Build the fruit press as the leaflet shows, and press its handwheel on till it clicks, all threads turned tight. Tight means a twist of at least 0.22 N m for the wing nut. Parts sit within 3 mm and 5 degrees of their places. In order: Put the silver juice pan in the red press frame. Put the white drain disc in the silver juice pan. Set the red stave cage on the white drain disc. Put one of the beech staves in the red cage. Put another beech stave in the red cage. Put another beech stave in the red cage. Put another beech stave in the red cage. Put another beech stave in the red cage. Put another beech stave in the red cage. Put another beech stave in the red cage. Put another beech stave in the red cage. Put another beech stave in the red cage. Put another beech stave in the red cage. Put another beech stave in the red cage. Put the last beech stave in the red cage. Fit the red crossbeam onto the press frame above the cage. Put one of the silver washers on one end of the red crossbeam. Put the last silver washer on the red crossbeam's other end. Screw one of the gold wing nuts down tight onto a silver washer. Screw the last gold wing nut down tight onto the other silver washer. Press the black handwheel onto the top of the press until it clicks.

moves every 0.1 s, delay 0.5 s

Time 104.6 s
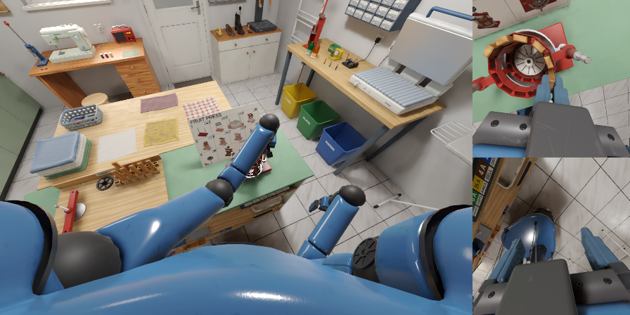C555 R596691302500600500594500465094e546653243 L529667373503598517599499489009e480626301

hold
hold
hold
L500490500
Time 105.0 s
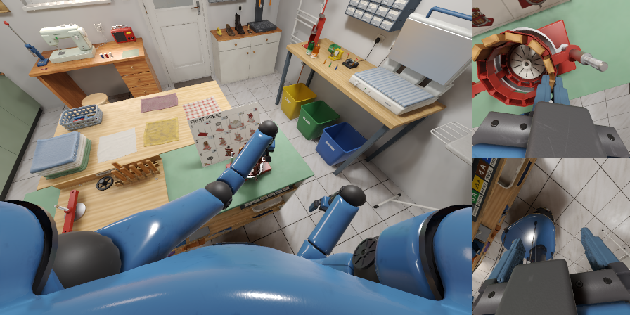C555 R596691302500600500594500465094e546653243 L529673373503598517599499488009e480627300

L499482500500499500500
L493480501499497501500
L485484502498495501500
L473488504497491502500
L460493505496487504500
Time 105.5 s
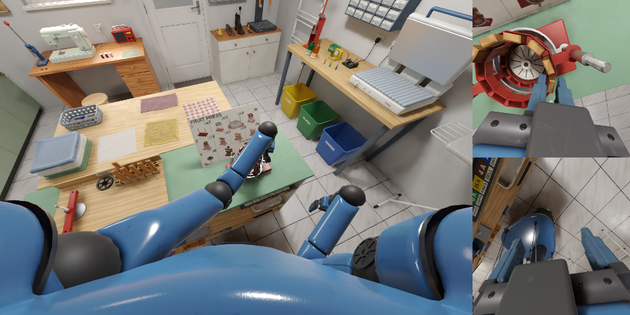C555 R596691302500600500594500465094e546653243 L529673373503598517599499488019e480627300

L447497507495483505500
L439502509494481505503
L435505510495480505500
L435506509496480505500
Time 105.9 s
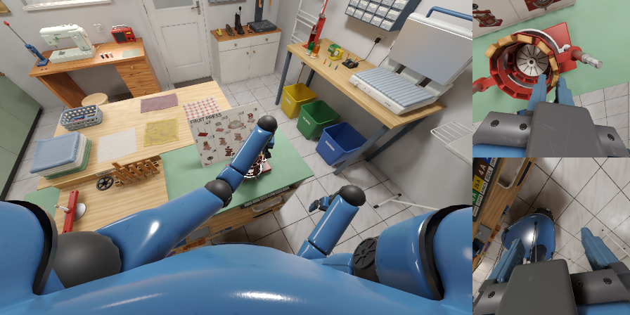C555 R596691302500600500594500465094e546653243 L524665374501599516600500493019e478626302

L435507508496480505500
L436507508497480505500
L435506506498480505500
L435506505499481505500
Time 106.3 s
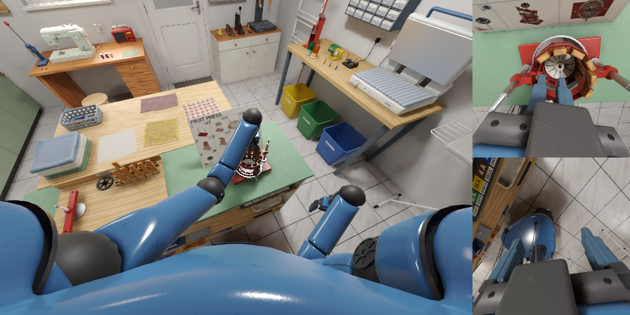C555 R596691302500600500594500465094e546653243 L501665378492599507598507519019e469628306

L435505503499481505500
L435504502500481505503
L436502500500481504500
L436502497500480504504
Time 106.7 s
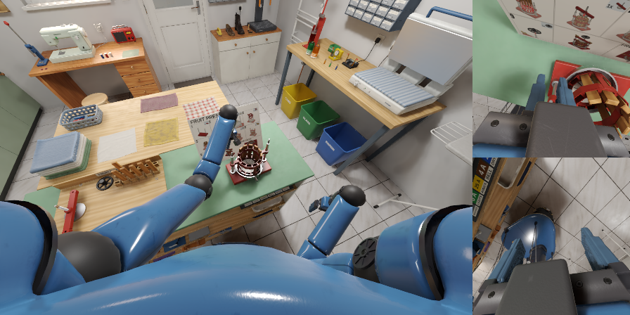C555 R596691302500600500594500465094e546653243 L472668382484599498587515548022e458629309

L436500495500480504500
L436499494500481504500
L436498493500481504500
L436497491500481504500
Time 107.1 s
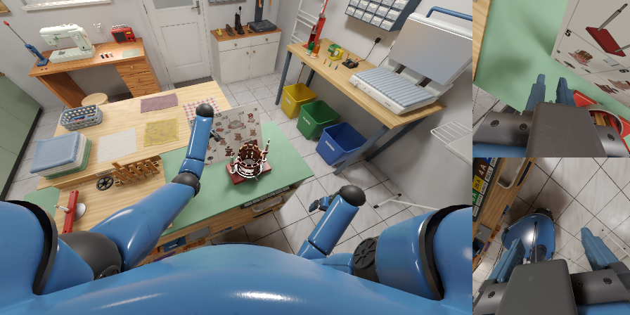C555 R596691302500600500594500465094e546653243 L443670383479597491568521570022e446629310

L436497489501481504500
L436496489502481504503
L437496488503482505500
L437496487504483506500
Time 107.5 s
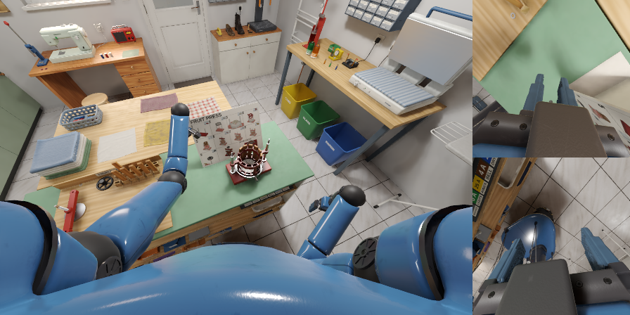C555 R596691302500600500594500465094e546653243 L419670381478596485546524586026e437628311

L437496486506484506500
L438496485507484506500
L437497485507484506500
L437499486508484507500
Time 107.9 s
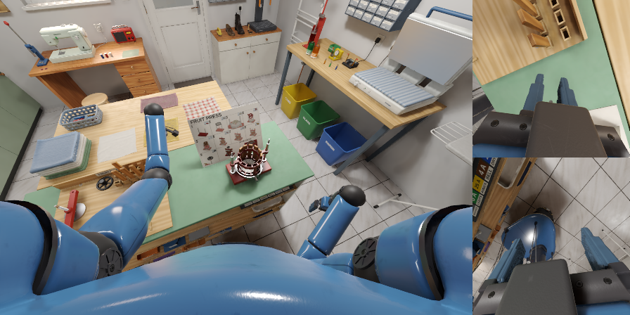C555 R596691302500600500594500465094e546653243 L387669376477595479514524596027e421624312

L442504487508485507500
L449509489508487506500
L465516493506491504500
L481521497503495503500
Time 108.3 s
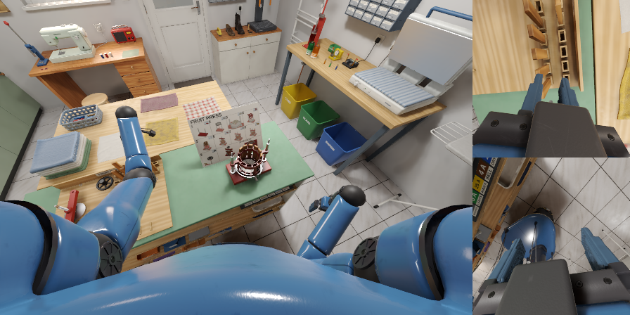C555 R596691302500600500594500465094e546653243 L363668371475595481491517598029e412622310

L494522499501498502500
L499518500
L501510501
hold
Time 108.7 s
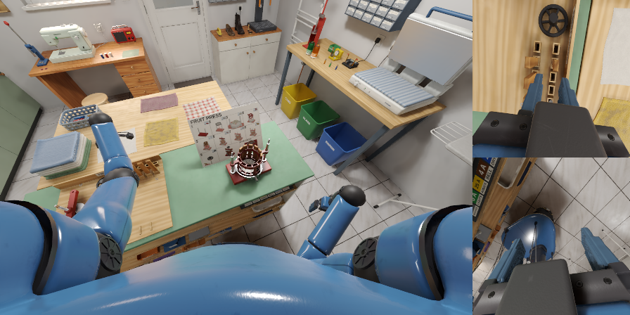C555 R596691302500600500594500465094e546653243 L335670365470594486466503594029e399617308

L501500500
hold
L500500500500500500471
hold
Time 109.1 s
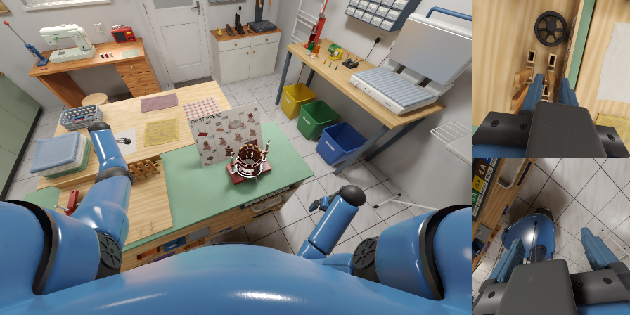C555 R596691302500600500594500465094e546653243 L332679364468594487463501593029e398616308

hold
hold
hold
hold
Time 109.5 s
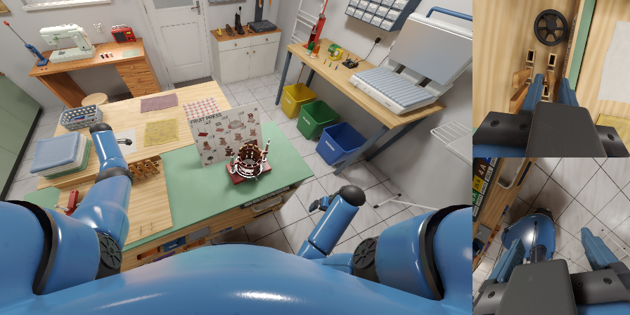C555 R596691302500600500594500465094e546653243 L332679364468594487463500593029e398616308

L500498499
L500490499
L500480500
L502473501
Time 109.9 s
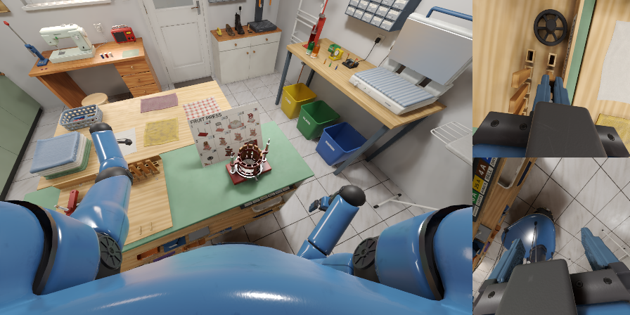C555 R596691302500600500594500465094e546653243 L332679364468594487463500593009e398616308

L505470502500502499500
L513474507499506499500
L523482513499510499500
L536489521498514499500
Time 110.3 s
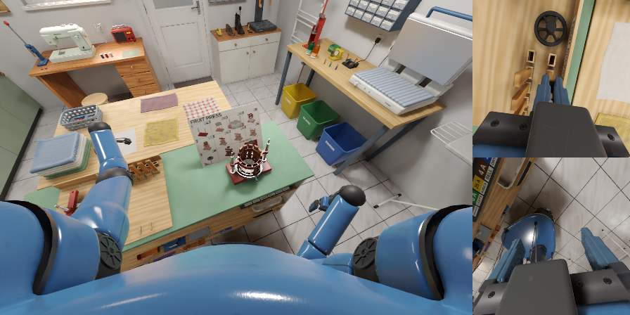C555 R596691302500600500594500465094e546653243 L332675364468594487463500593009e398616307

L547493526497518498500
L554496527497520498500
L557498525498521497500
L559497523499521497500
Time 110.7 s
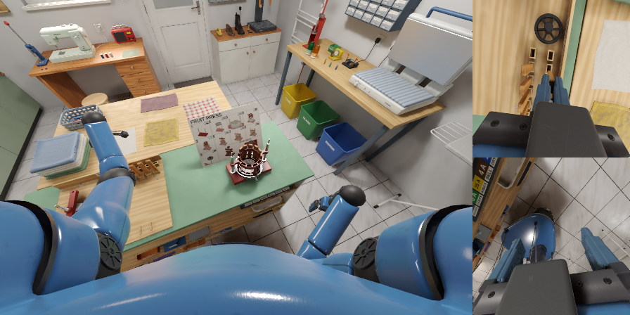C555 R596691302500600500594500465094e546653244 L337664368468594489471501596009e401618308

L560497520499521497500
L561496517499521497500
L562495514499522496500
L562494511499523496500
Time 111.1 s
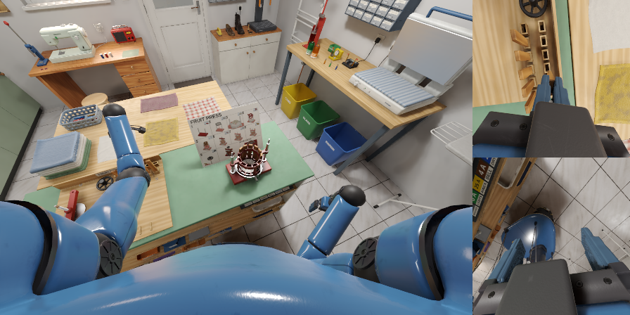C555 R596691302500600500594500465094e546653243 L360662379468595495500505600009e412622310

L563493507498524496500
L563493504498524496500
L563492501499524497500
L562491497499525499500
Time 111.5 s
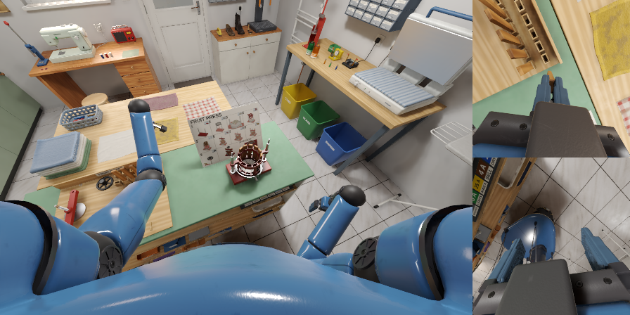C555 R596691302500600500594500465094e546653243 L387660386473596504533506594009e424627311

L562491494499525500500
L562491495501524501500
L562491495503524502500
L562489494504524501500
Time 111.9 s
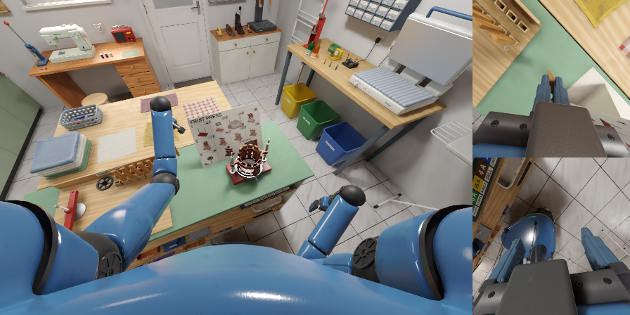C555 R596691302500600500594500465094e546653243 L415657389480597510565505576009e435630309

L562488493504523500500
L561486492504523499500
L561486489505524499500
L561485485505525498500
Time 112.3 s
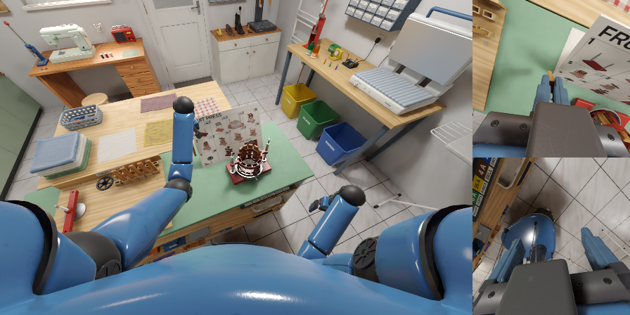C555 R596691302500600500594500465094e546653243 L442653386483597519588506546009e446634305

L561485483504525497500
L561486481503525496500
L561488480502525496500
L561493481500524497500
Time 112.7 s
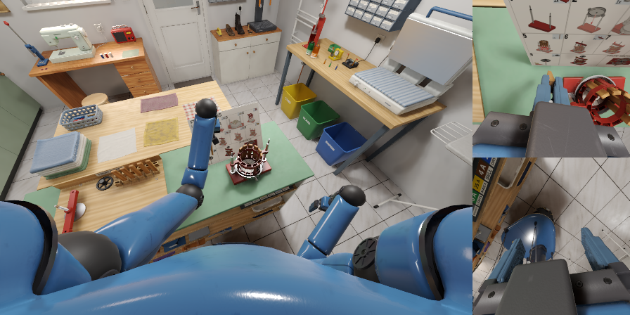C555 R596691302500600500594500465094e546653243 L469647382492595530599504512009e456636300

L561497483499523499500
L556502486499520500500
L548506488499517500500
L534506492500512501500
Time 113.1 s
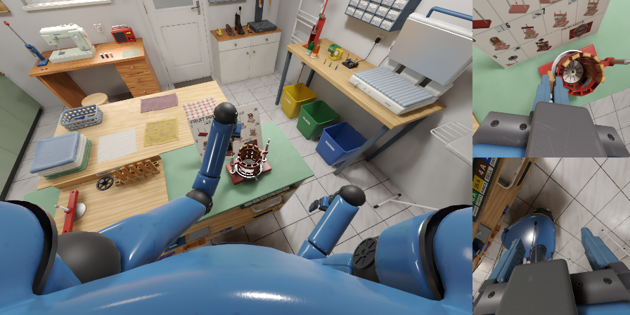C555 R596691302500600500594500465094e546653243 L497642374509593535597500474009e464636297

L521504496500507501500
L510502498
hold
hold
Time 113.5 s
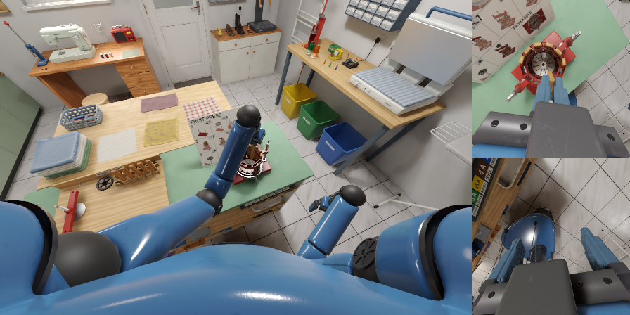C555 R596691302500600500594500465094e546653243 L521642367519594529584499446009e473633296

hold
hold
hold
L500506501501500500500
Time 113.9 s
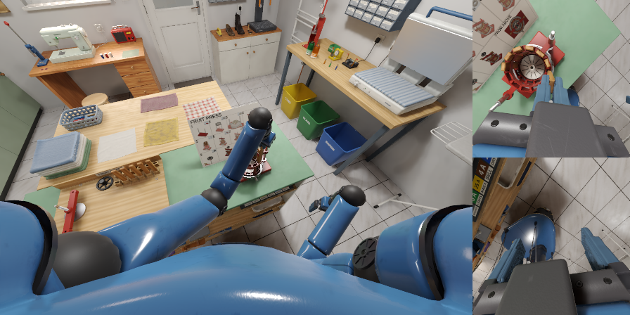C555 R596691302500600500594500465094e546653243 L527644366520594527581500441009e476632296

L499512501
L499516500
L499519500
L500526500
L500532500
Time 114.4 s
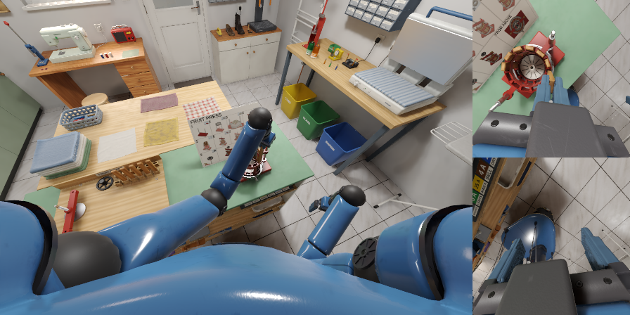C555 R596691302500600500594500465094e546653243 L527645367520594528581500441009e475632296

L500534500
L500531500
L500525499
L500519500
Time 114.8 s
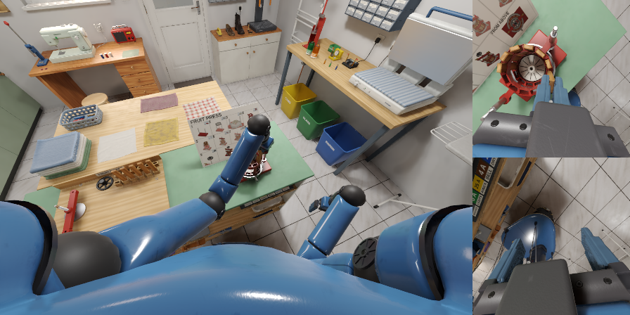C555 R596691302500600500594500465094e546653243 L527652367520594528581500441009e474634294

L500515500
L499513499500500500510
L500507499
hold
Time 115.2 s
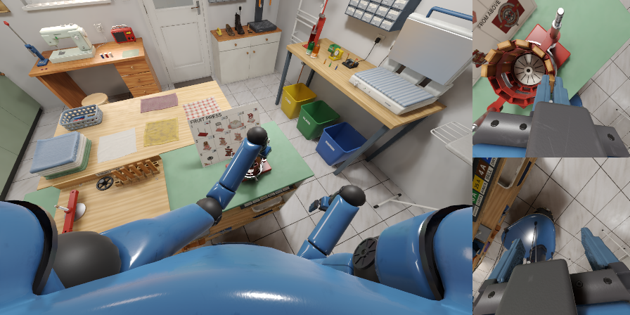C555 R596691302500600500594500465094e546653243 L527667367520594528581500441009e471638289

L500499500
hold
hold
hold
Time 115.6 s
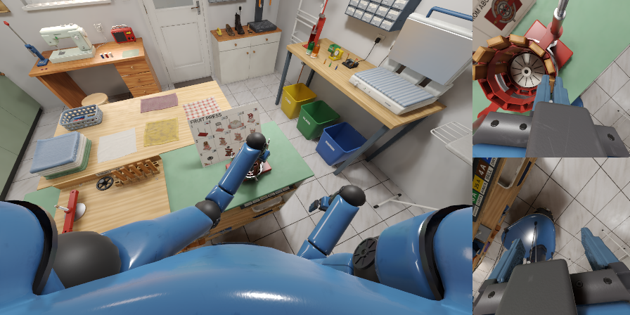C555 R596691302500600500594500465094e546653243 L527673367520594528581500441009e470639288

hold
hold
L500491500
L499483500
L495481502500501500500
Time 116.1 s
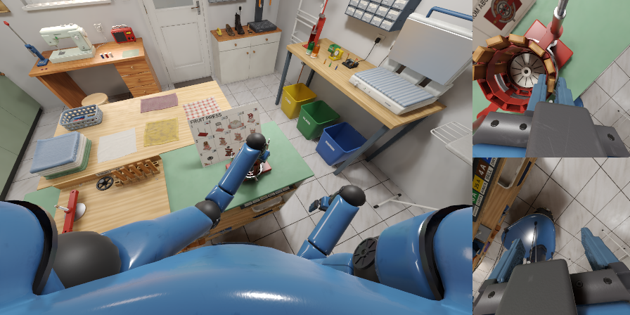C555 R596691302500600500594500465094e546653243 L527673367520594528581500441019e470639288

L488485505499503501500
L478489510499505501500
L468493514498506501504
L456498518497507501500
L447503521497509501506
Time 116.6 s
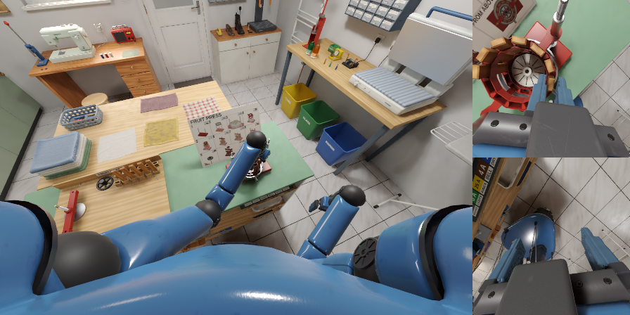C555 R596691302500600500594500465094e546653243 L526668367520594528581500441019e470639289

L442506519497509502500
L441506516498508502500
L441507512499507502500
L440508508499507502503
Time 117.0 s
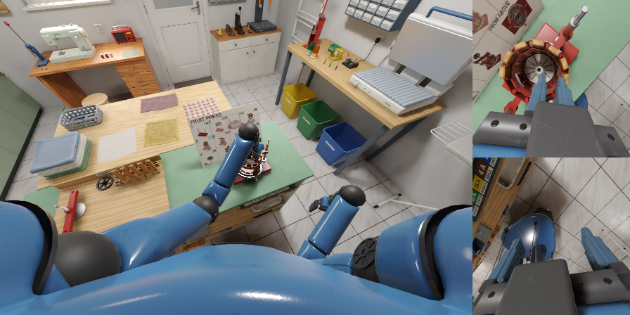C555 R596691302500600500594500465094e546653243 L515664372521595524576500435019e465638294

L439508505499507501500
L439508503499507501500
L438508502499506501500
L440508502499505501500
